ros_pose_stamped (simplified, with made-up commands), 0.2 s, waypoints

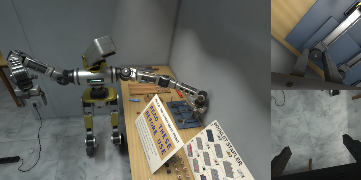R 317 -340 324, 0 0 -100, 0 100 0, 110. L 301 735 56, 0 0 -100, -85 -53 0, 31. Base. Camera 1097 106 1009, -77 14 -63, 16 99 4
right_pose: {position: {x: 0.3173, y: -0.3402, z: 0.3241}, orientation: {x: 0.000, y: -1.000, z: 0.000, w: 0.000}}
right_gripper: {position: 0.1100}
left_pose: {position: {x: 0.3009, y: 0.7353, z: 0.0557}, orientation: {x: -0.875, y: 0.484, z: 0.001, w: 0.000}}
left_gripper: {position: 0.0306}
base: {forward: 0.0000, left: 0.0000, turn_left: 0.000}

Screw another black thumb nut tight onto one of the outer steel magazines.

left_pose: {position: {x: 0.3010, y: 0.7354, z: 0.0529}, orientation: {x: -0.902, y: 0.431, z: 0.001, w: 0.000}}
left_gripper: {position: 0.0247}
